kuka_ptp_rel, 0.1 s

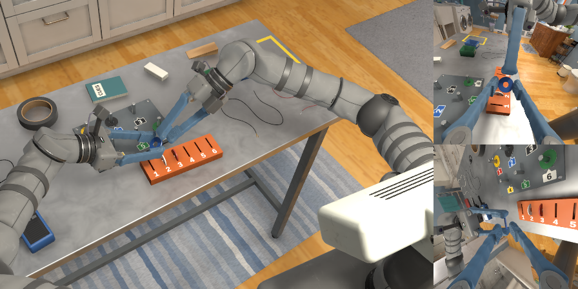R joints 73 22 -69 77 -97 78 -157, 595 69 143, -6 74 -67, 0 -68 -74, 18. L joints 76 48 -91 81 -43 61 -103, 595 105 118, 3 -92 -39, -100 -5 4, 35. Camera -58 352 1005, 52 -34 -78, -44 -89 10

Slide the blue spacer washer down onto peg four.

R: PTP_REL {A1 0.69, A2 0.99, A3 0.27, A4 0.36, A5 0.49, A6 1.01, A7 -0.47}
L: PTP_REL {A1 1.99, A2 -0.80, A3 -1.72, A4 -1.21, A5 -2.33, A6 0.27, A7 2.23}
L: GRIP(25.7)
